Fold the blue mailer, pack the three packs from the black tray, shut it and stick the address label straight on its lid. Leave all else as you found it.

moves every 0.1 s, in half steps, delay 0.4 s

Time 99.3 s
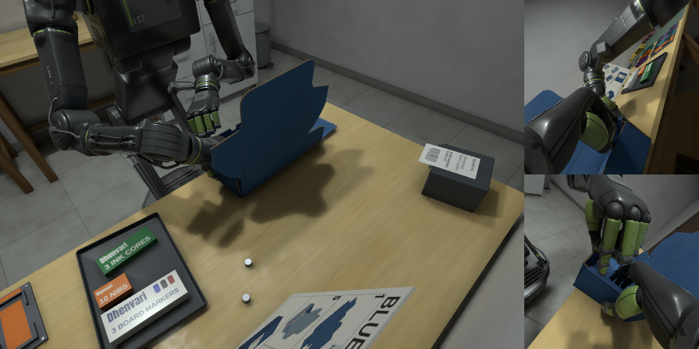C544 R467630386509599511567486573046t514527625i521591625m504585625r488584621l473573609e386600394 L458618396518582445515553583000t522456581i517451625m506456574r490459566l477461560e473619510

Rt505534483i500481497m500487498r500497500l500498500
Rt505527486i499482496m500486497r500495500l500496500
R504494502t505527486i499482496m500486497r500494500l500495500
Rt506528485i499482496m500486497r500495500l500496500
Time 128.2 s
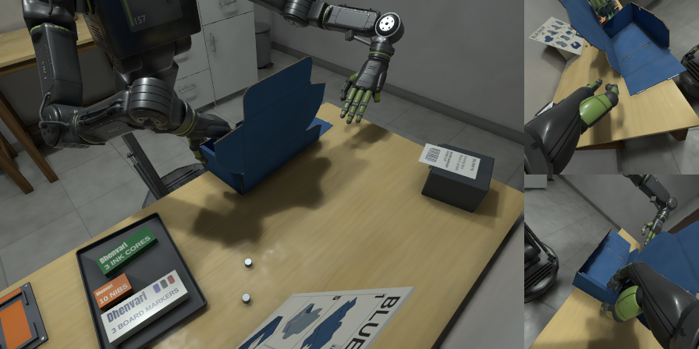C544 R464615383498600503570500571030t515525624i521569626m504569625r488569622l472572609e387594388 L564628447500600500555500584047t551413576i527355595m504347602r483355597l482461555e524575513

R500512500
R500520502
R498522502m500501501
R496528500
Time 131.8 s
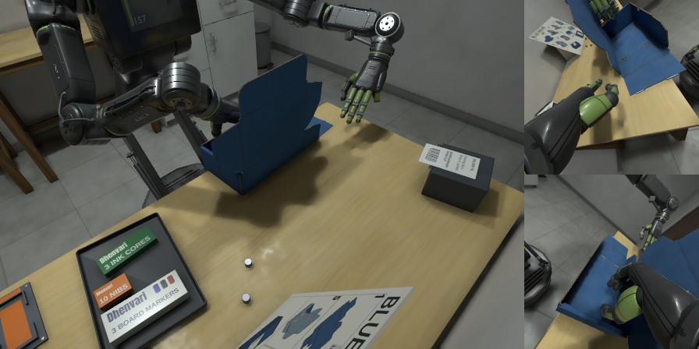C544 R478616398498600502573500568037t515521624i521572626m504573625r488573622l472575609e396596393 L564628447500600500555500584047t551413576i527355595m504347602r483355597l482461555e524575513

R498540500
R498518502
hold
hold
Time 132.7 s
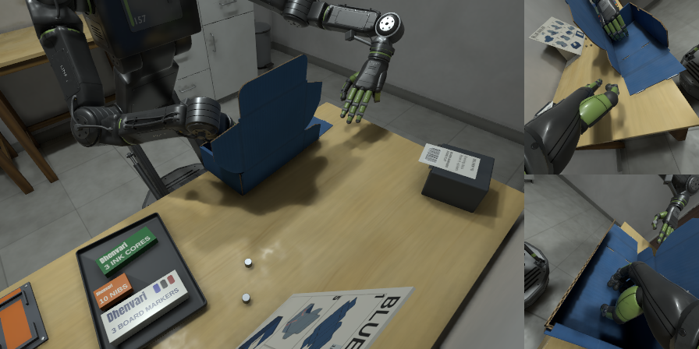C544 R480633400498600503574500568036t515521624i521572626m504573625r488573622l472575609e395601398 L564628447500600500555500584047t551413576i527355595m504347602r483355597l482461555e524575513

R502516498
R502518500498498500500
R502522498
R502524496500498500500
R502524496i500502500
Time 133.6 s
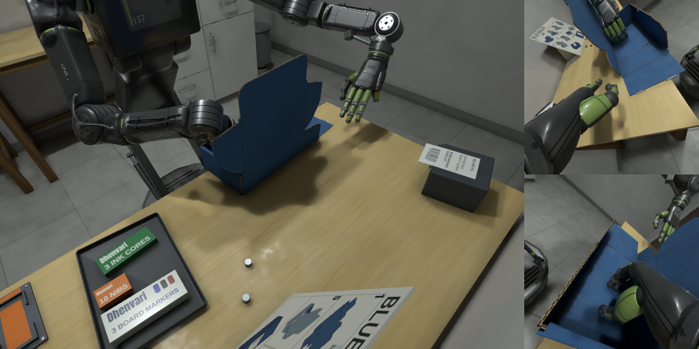C544 R482635400498600502573500569037t518518624i521571625m504571625r488573622l472575609e397600398 L564627448500600500555500584047t551413576i527355595m504347602r483355597l482461555e524575512

Rt498519496i499492498m500497499 L480510493500492500500
R496522498t498518497i499493499 L447528487500478500500
R496518500t498511498i500499500m500499500 L427532476500476500500
Rt498504500i500503501m500501501 L428520458
Rt498498501i500505502 L436506457500500500500
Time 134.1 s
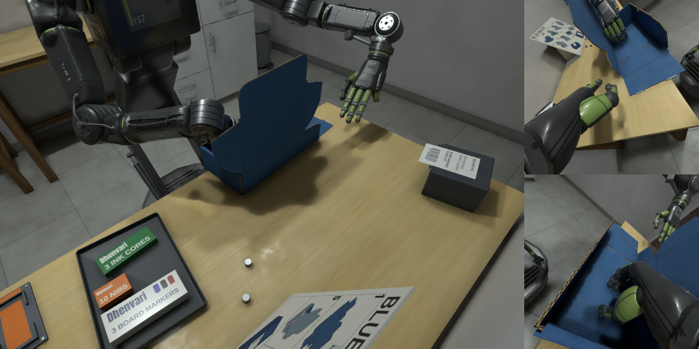C544 R482635400498600501573500569031t518522624i521567624m504570624r488573622l472575609e398600398 L562628447500600500553500585047t551413576i527355595m504347602r483355597l482461555e523577514

Rt498496502i500506502m500503502 L441500485500506500500
Rt498495502i500507502 L443500517500510500500
Rt498494502 L448500535500512500500
Rt498493501i501507501m500504501 L448500535500512500500i502497496
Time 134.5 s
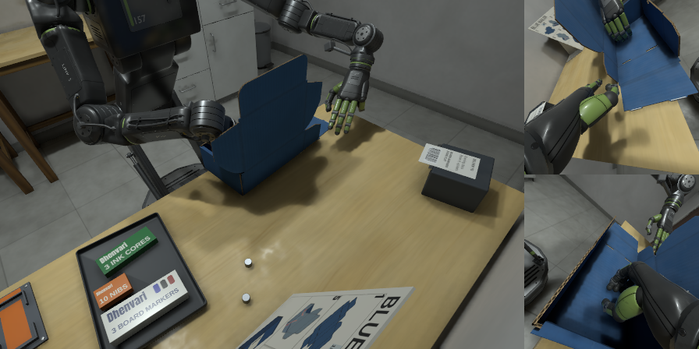C544 R482635400498600502573500569020t517531622i520563623m504568623r488573622l472575609e398600398 L549633441500600500544500590047t551413576i527355595m504347602r483355597l482461555e520585520

R494516502t498493501 L443498523500512500500i504496493
Rt498493501 L435496509500512502500i507496494
Ri500506501 L432496495500508502500i507496493
R494518500t498493502 L433496481500506500500i506496493
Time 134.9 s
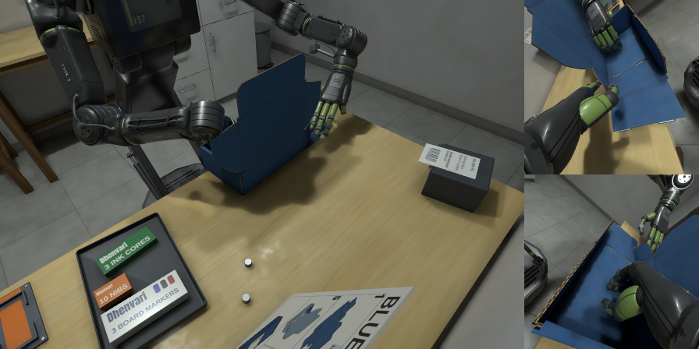C544 R482635400499600502573500569021t517530623i520565624m504568624r488573622l472575609e398600398 L538633444501600500550499587047t551413576i525354595m504347602r483355597l482461555e518587530

L433498471i501499498m500499499
L448498461500504500500i496503505m501498498e497508472
L480498455500506500500i495506509m501498498e502502456
L502496458500506500500i496506509r499499499
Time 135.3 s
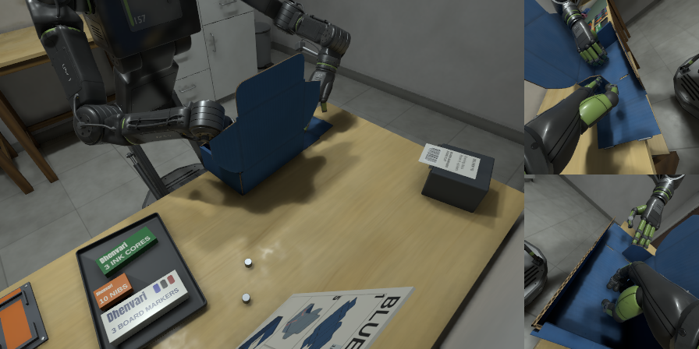C544 R482635400499600502573499569023t517530622i521567624m504569624r488573622l472575609e397600398 L524633445500600500556500583049t551413576i531351589m504348603r483355597l482461555e516589533

L507498476500504500500i498504505m500501501r498499499
L500482500500500500500t501500499r497498498
L491444522500496500500i499499499
L484420545500494500500i500496495
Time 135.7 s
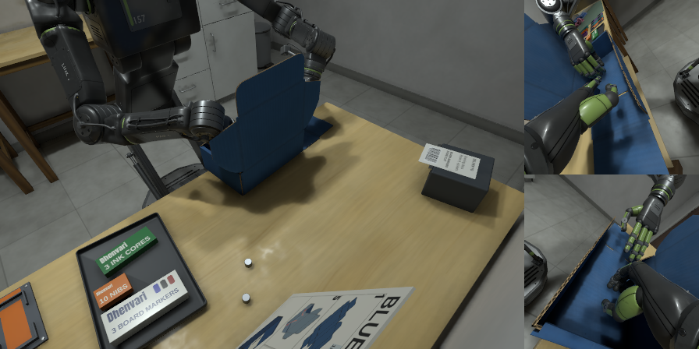C544 R482635400499600502573500569024t517530623i521568624m504570624r488573622l472575609e398600398 L516633436500600500559500581048t551413576i528355595m505346601r483356598l482461555e516590525

L474434581500496500500r499498496
L466462608500498500500t500500501i500499498r501499499
L464482624r502501501
L461498628r502503503
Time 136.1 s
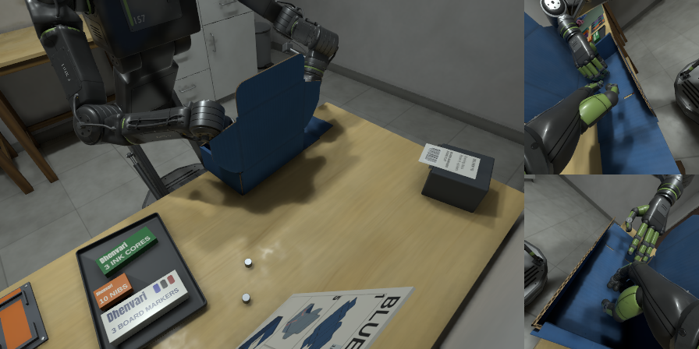C544 R482635400499600502573500569024t517530623i521568624m504570624r488573622l472575609e398600398 L516625439500600500558500581046t552413575i527357598m505347602r481354596l482461555e518587530

L464514622i500497497
L469534599t499500500
L483560557i500498497
L501572516i500502502
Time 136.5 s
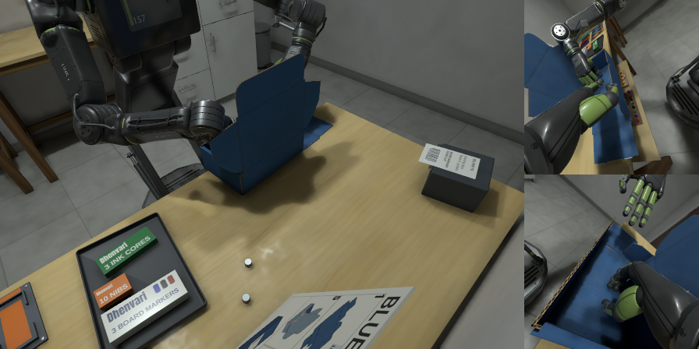C544 R482635400499600502573500569025t517529623i521568624m504570624r488573622l472575609e398600398 L508618466501600499557500582046t552413576i527357598m505347602r482354597l482461555e515576557

L523558481i500502502
L538534460
L545512446502502500500
L543498438500506500500
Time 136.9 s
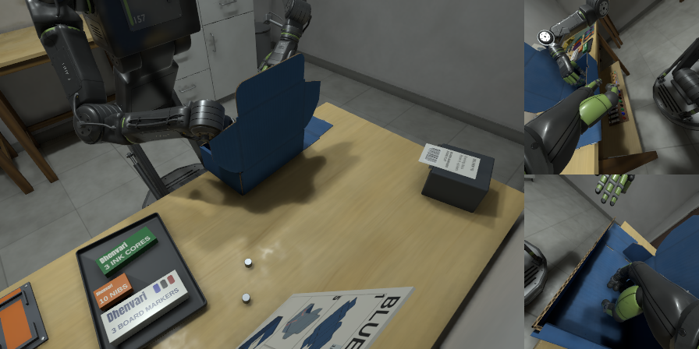C544 R482635400499600502573500569025t516529623i521569624m504571624r488573622l472575609e398600398 L504627480500600500557500582047t551413576i527355595m505347602r482356597l482461555e512566570

L537494432500512500500r499500501
L528496425500514498500r496502503
L512496423500514498500r495503504
L500494422500510500500m499499499r497501501
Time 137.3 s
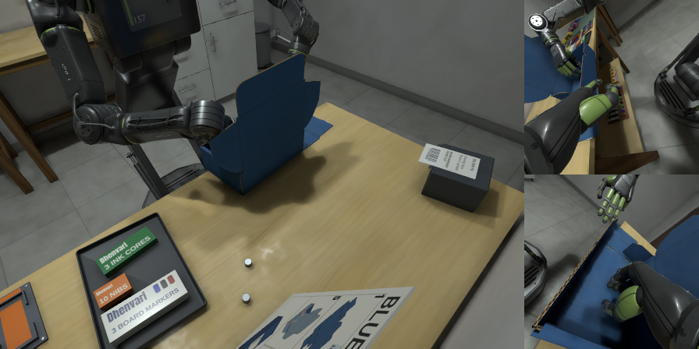C544 R482635400499600502573500569025t517529623i521569624m504571624r488573622l472575609e398600398 L513634469500600500559500581046t551413576i527357597m505347602r484356598l482461555e513580558

L486494421500506500500m497498497r501498498
L471498436m496496496r502497497
L456498466m498498498r501497496
L458498490i501498499m501500501r498498496
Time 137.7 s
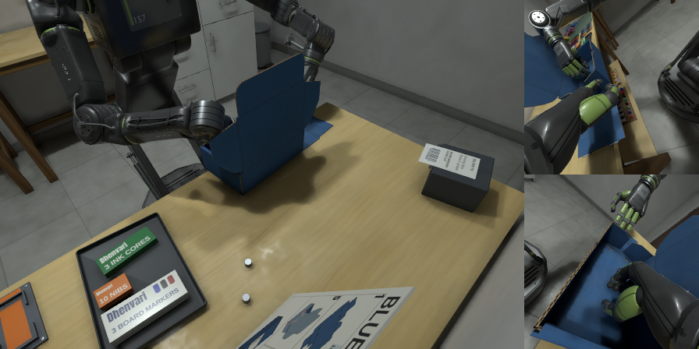C544 R482635400499600502573500569025t517529623i521569624m504571624r488573622l472575609e398600398 L517633453500600500567500574045t551413576i527357597m505348603r480358601l482461555e515588540

L474500501i501498498m502502502r499499497
Li502498498r499500500
Lm501501501r500501502
Li503499498
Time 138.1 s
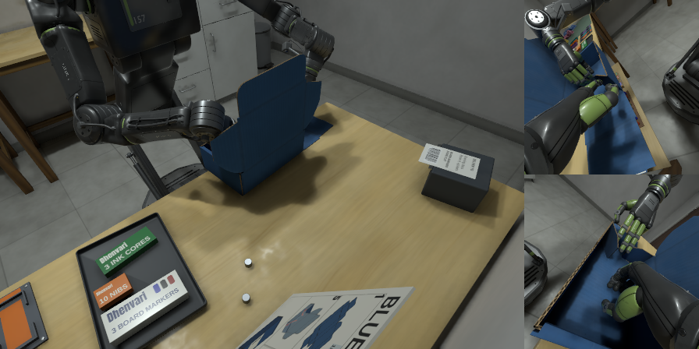C544 R482635400499600502573499569025t517529623i521569624m504571624r488573622l472575609e398600398 L510633445500600500567500574047t551413576i526357597m503345600r482355597l482461555e515591532

hold
Li502498497
Li501501500
Li499502501
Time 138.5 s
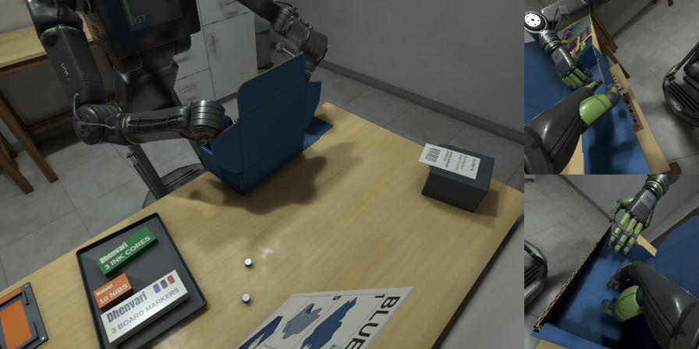C544 R482635400499600502573500569025t517529623i521569624m504571624r488573622l472575609e398600398 L509633445500600500567500574047t551413576i527355596m504346602r482355597l482461555e515591533

L500500498i498504504
Li497504505
Li498505507
Li500505507
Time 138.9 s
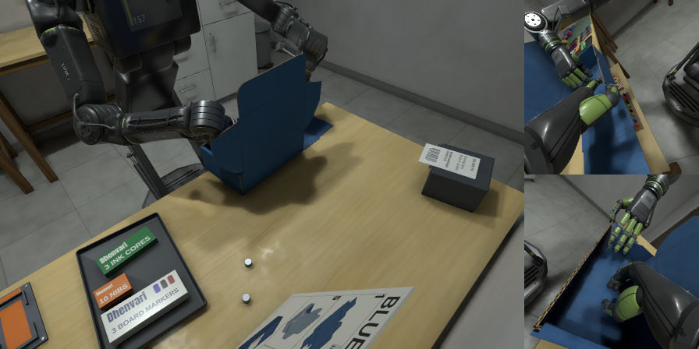C544 R482635400499600502573500569025t517529623i521569624m504571624r488573622l472575609e398600398 L509633445500600500567500574046t551413576i528356595m504346602r482355598l482461555e515591533

Li502504505
Li505498498
L500498500i506493492
L523488517500498500500i506494493
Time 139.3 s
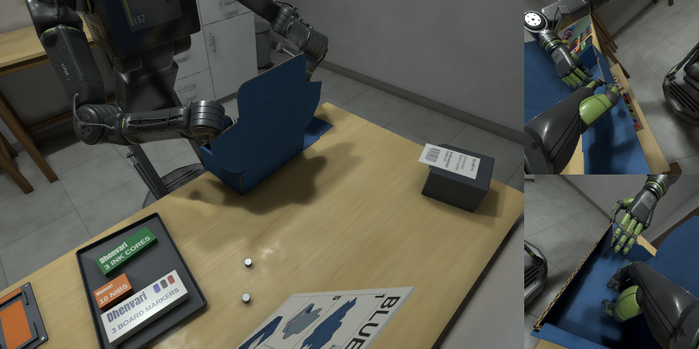C544 R482635400499600502573500569025t517529623i521569624m504571624r488573622l472575609e398600398 L509633445500600500567500574044t551413576i524360601m504346602r482355598l482461555e515591533

L552476539500494500500i504495494
L552484571498486502500i500495493
L533504602496478504500i497496494e492456616
L518520619494474504500i496499498
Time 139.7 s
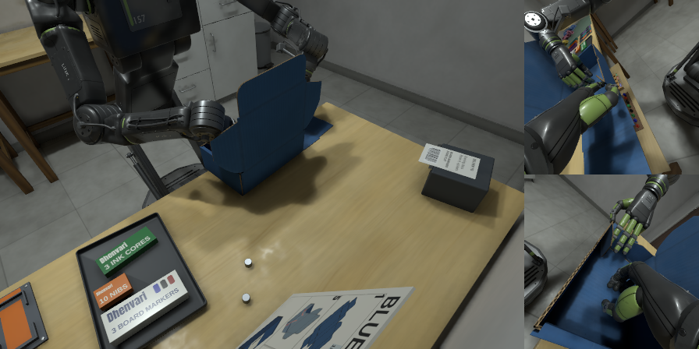C544 R482635400499600502573500569025t517529623i521569624m504571624r488573622l472575609e398600398 L509633445500600500567500574045t551413576i529358599m504346602r482355598l482461555e515590534

L512524621494474504500
L516532617492480506500i499499499
L524542611490488505500
R494518500 L533552606490492507500
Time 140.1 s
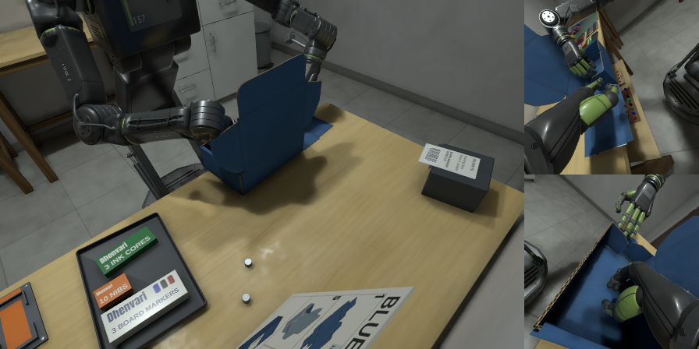C544 R482635400499600502573500569025t517529623i521569624m504571624r488573622l472575609e398600398 L519632466498600497555504583047t551413576i528355595m504346602r482355598l482461555e513581556

L537560594490498507500i500501500
L532562548492500504500i500501501
L518558495i500502502
L498538462
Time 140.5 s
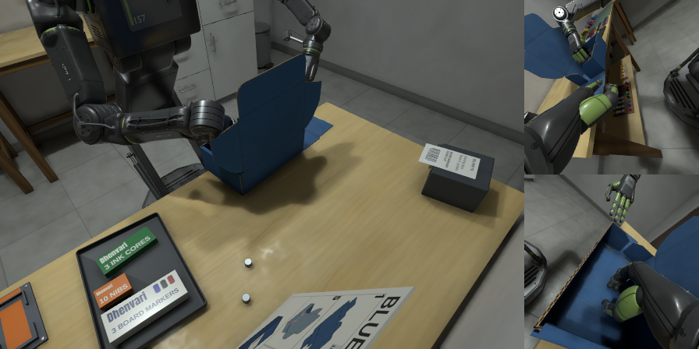C544 R482635400499600502573500569025t517529623i521569624m504571624r488573622l472575609e398600398 L524641491494599489545513588047t551413576i527354594m505346602r482355598l482461555e508565574

L482516453
L474504455
L472498459
L481496471
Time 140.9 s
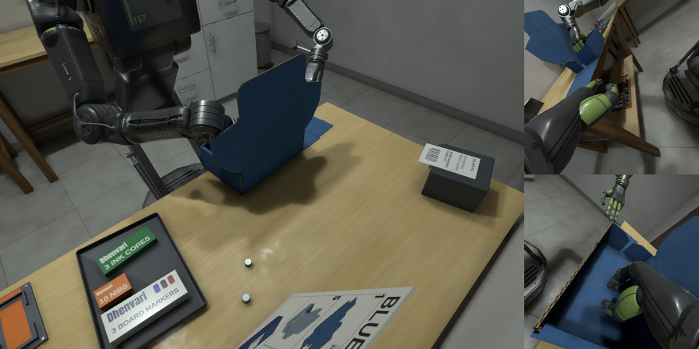C544 R482635400499600502573500569026t516529623i521569624m504571624r488573622l472575609e398600398 L529652495493598484544517588047t551413576i527356596m505346602r482355598l482461555e505576572

L491496488
L496482494r501499499
L498462494
L499448488500502500500e516468505
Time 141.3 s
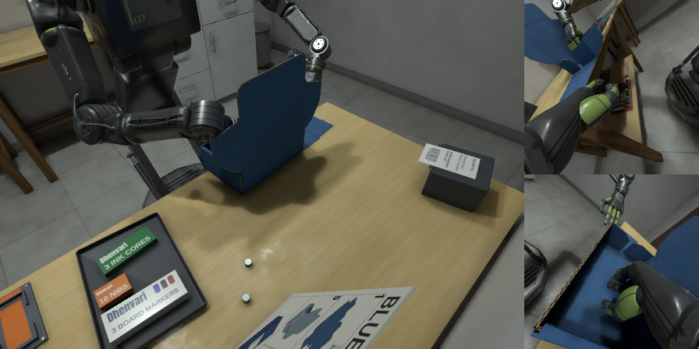C544 R482635400499600502573500569026t516529623i521569624m504571624r488573622l472575609e398600398 L524653485493599485545516588046t551413576i527356596m505346602r482355598l482461555e505579569

L499444484500504500500
L497440476500508502500
L496436470500512502500r499500499
L496436464500510500500m499499498r499500500
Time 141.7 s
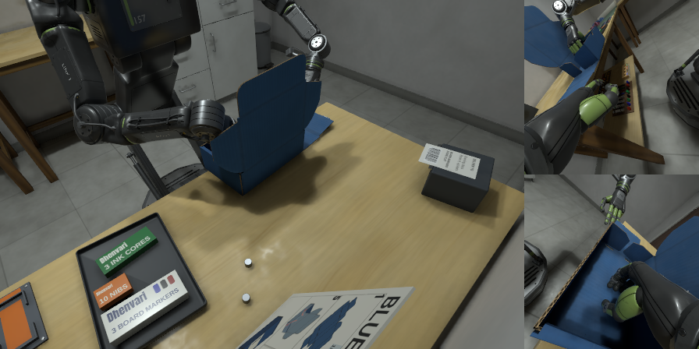C544 R482635400499600502573500569026t516529623i521569624m504571624r488573622l472575609e398600398 L524648484493599485545517588046t551413576i527356596m505346602r483355597l482461555e507575570

L494440460500508500500m497498496
L494460470m496496493
L497484488500502500500m496494491
L498496498m498493492
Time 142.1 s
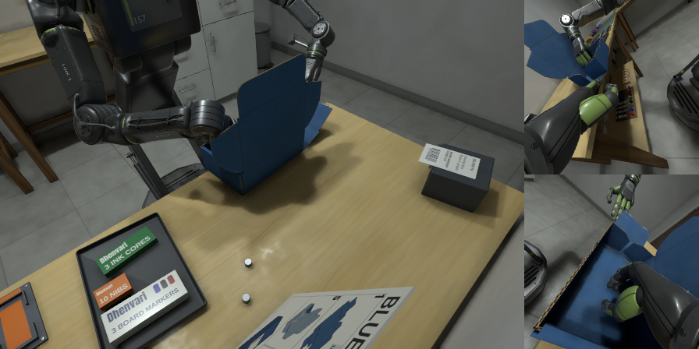C544 R482635400499600502573500569026t516529623i521569624m504571624r488573622l472575609e398600398 L523633478492599486551517584045t551413576i527356596m505349604r482355597l482461555e510573568

Lm500499501
Lm504505508
Lm506505508
Lm508507508
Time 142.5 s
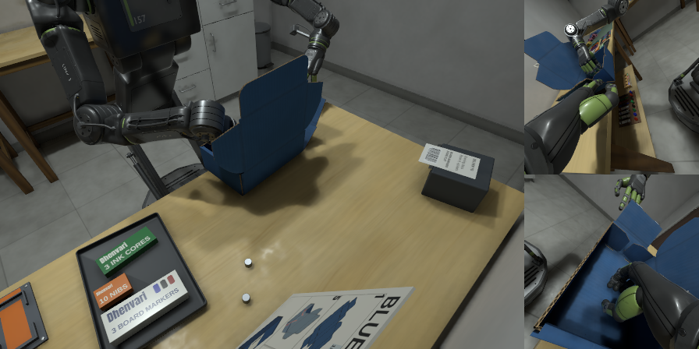C544 R482635400499600502573500569026t516529623i521569624m504571624r488573622l472575609e398600398 L523628474491599486553516583047t551413576i527356596m502346599r482355597l482461555e512573565

L498500496m507502502
Lm504494493
L498498498m498494493
Lm493494493
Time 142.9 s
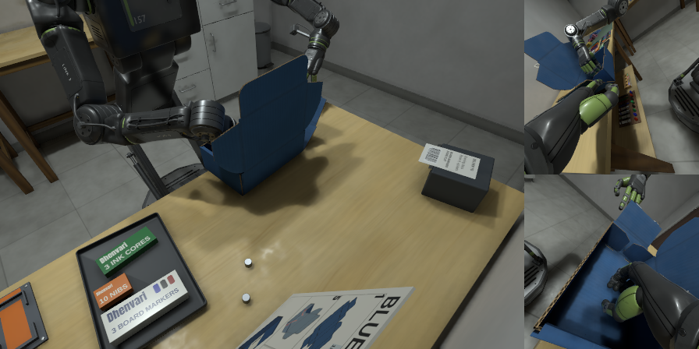C544 R482635400499600502573500569026t516529623i521569624m504571624r488573622l472575609e398600398 L523628474491599486553517583044t551413576i527356596m506351607r482355597l482461555e512573565

Lm488495493
L497494488498502502500t509514514i496530522m494550521r504544524l500505519
L490482465492506506500t504538534i494554529m500585515r505556525l495489546
L485474445488508509500t479562545i495552524m504583508l489455552
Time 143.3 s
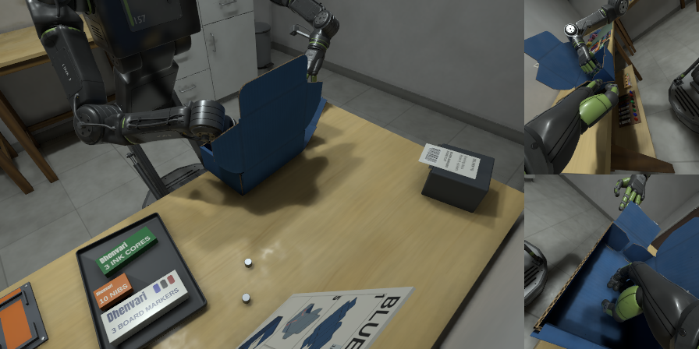C544 R482635400499600502573500569026t516529623i521569624m504571624r488573622l472575609e398600398 L523628474491599486553517583045t551413576i527356596m507349605r482355597l482461555e512573565

L483472437487510511500t457561535i498535509m503549492r502523503l492453536
L483472437490512509500t460543518i499515502m502519494r501511500l500463509
L483472437490512509500t477522504m500492504r500508499l500486499
L481472437488510509500t492509500i500502500m500482506r500506499l500493499
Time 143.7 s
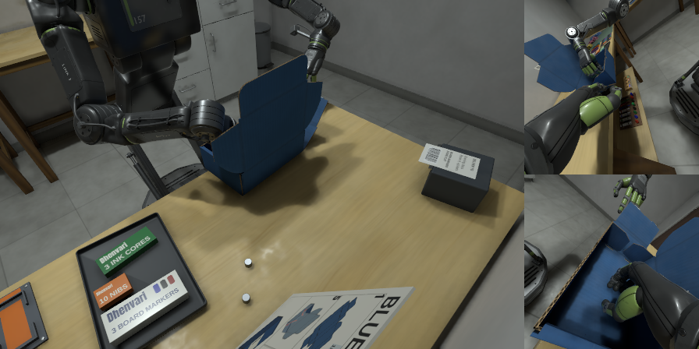C544 R482635400499600502573500569026t516529623i521569624m504571624r488573622l472575609e398600398 L521625468487597481555523580017t556445607i522402624m503424622r487405622l473454600e512578561

L481472435488510509500m499479507
L481470437488510509500m500485504r501500500
L483470437488510509500m500489502r500498500
L483472437490510509500m500492501
